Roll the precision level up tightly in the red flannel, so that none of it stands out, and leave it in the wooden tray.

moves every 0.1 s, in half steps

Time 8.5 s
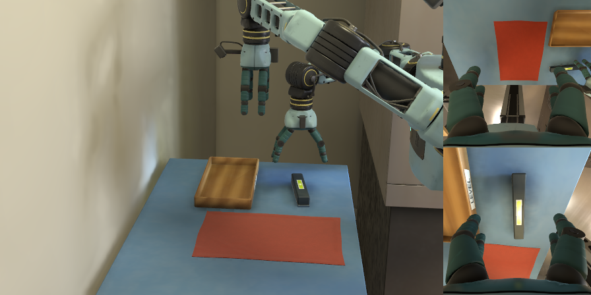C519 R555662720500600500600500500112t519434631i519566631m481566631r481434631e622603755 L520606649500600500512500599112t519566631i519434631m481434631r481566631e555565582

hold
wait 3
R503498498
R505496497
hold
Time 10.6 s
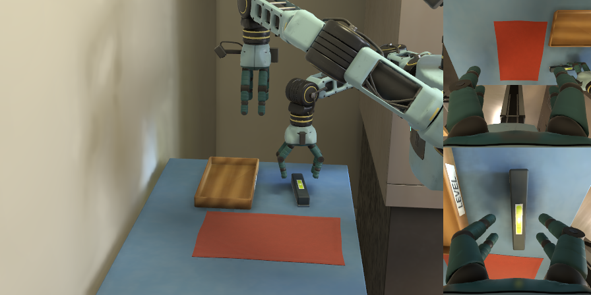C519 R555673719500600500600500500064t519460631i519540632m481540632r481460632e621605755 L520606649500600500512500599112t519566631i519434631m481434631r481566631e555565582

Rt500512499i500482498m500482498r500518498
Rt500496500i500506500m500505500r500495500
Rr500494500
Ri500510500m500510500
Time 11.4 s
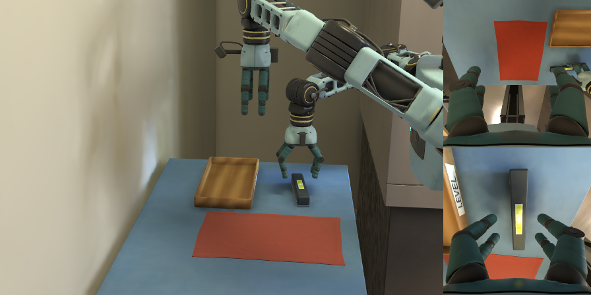C519 R555673719500600500600500500063t519461631i519540631m481540631r481461631e621605755 L520606649500600500512500599112t519566631i519434631m481434631r481566631e555565581

R505544492t500505500i500495500m500495500 L523546462500466500500t500489500i500511500m500511500r500489500
R506550491t500505500i500495500m500495500r500505500 L532564446500452500500t500489499i500510499m500510499r500490499
R505548492t500505500i500495500m500495500r500505500 L541580434500440500500t500489500i500511500m500511500r500489500
R504540495t500505500i500495500m500495500r500505500 L546590426500434500500t500489500i500511500m500511500r500489500
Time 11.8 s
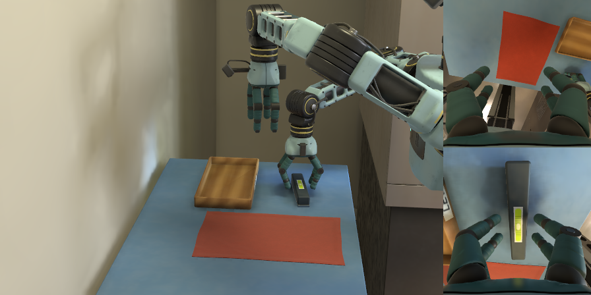C519 R555681718500600500600500500049t519468631i519533631m481533631r481467631e620607755 L525616641499600500486500599081t519548631i519450631m481450631r481550631e554565570

R503526498t500505500i500495500m500495500r500505500 L548596422501430497500t500488500i500512500m500512500r500488500
Rt500505500i500495500m500495500r500505500 L550598421501428497500t500488500i500511500m500511500r500489500
Rt500505500i500495500m500495500r500506500 L550598421501428497500t500488500i500511500m500511500r500489500
Rt500505500i500495500m500495500r500506500 L550598421499428498500t500488500i500512500m500512500r500488500
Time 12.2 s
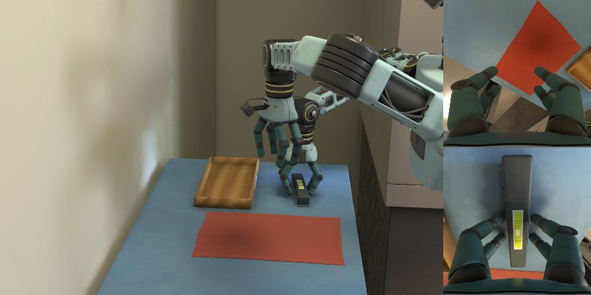C519 R556685718500600500600500500039t519473631i519529631m481529631r481472631e619608755 L532631630499600500452500588057t519535631i519462631m481462631r481538631e554567556

Rt500505500i500495500m500495500r500506500 L550598421499426498500t500488500i500512500m500512500r500488500
Rt500505500i500495500m500495500r500506500 L550598421499426498500t500488500i500512500m500512500r500488500
Rt500505500i500495500m500495500r500506500 L550598421500426500500t500495500i500512500m500512500r500488500e515512448
Rt500501499i500498499m500498499r500502499 L550596421500428500500t500495500i500506500m500506500r500494500e515514453
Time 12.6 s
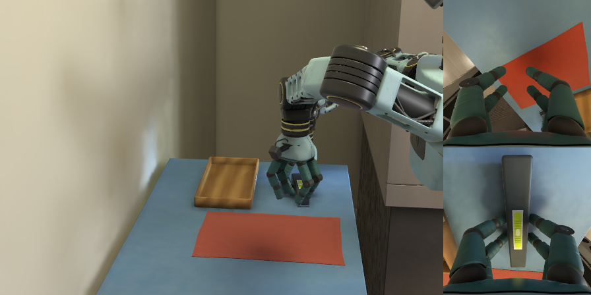C519 R556685718500600500600500500030t519478631i519524631m481524631r481478632e619608755 L540648617500600500419500559030t519521631i519475631m481475631r481525631e556569545

Rt500510497i500485495m500485495r500515495 L547590428500434500500t500498500i500505500m500506500r500494500e511522453
Rt500518492i500471488m500471488r500528487 L542580436501440497500t500494499i500507498m500507498r500493498e505542452
Rt500525489i500463481m500463481r500536480 L534564448499454498500t500499500i500502500m500502500r500498500e500552455
R502494499i500464482m500464482 L524546463499466498500i500501500e498550463
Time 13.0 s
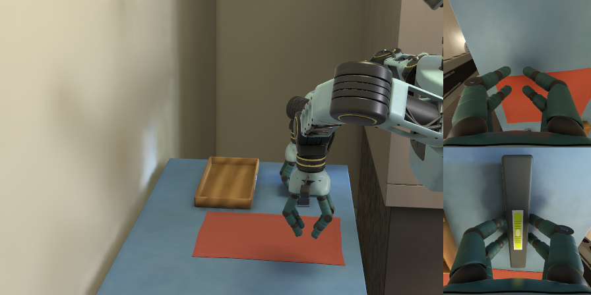C519 R556685718500600500600500500026t519480630i519523631m481523631r481480631e619609755 L548664605500600500402500522017t519516631i519483631m481483631r481517631e558575537

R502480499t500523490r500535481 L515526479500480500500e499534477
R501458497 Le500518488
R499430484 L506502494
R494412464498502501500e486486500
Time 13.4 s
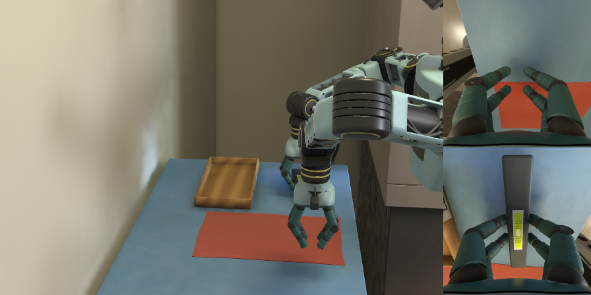C519 R555681718500600500600500500026t519480630i519522631m481522631r481480631e620607755 L550668602500600500401500513019t519518631i519482631m481482631r481518631e558579534

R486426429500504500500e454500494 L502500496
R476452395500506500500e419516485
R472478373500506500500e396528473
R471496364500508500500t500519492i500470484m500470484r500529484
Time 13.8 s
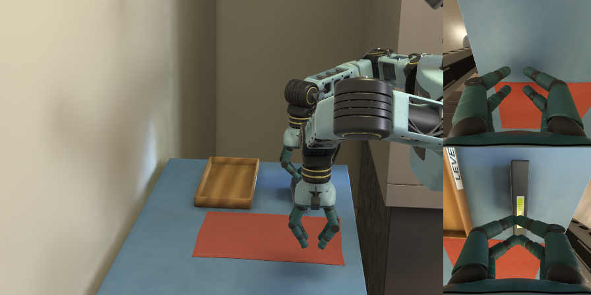C519 R553670706500600500600500498000t519493625i519505625m481506625r481496625e610609753 L550668602500600500401500513019t519518631i519482631m481482631r481518631e558579534

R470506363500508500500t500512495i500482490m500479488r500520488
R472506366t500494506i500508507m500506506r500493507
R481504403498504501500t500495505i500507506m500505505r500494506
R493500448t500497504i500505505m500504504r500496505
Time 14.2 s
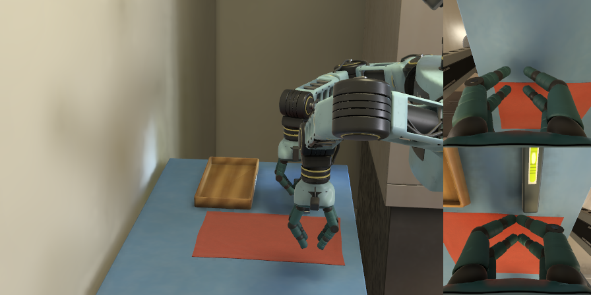C519 R548671683500600501600500494000t519492629i519506628m481508628r481494628e591615744 L550668602500600500401500513019t519518631i519482631m481482631r481518631e558579534

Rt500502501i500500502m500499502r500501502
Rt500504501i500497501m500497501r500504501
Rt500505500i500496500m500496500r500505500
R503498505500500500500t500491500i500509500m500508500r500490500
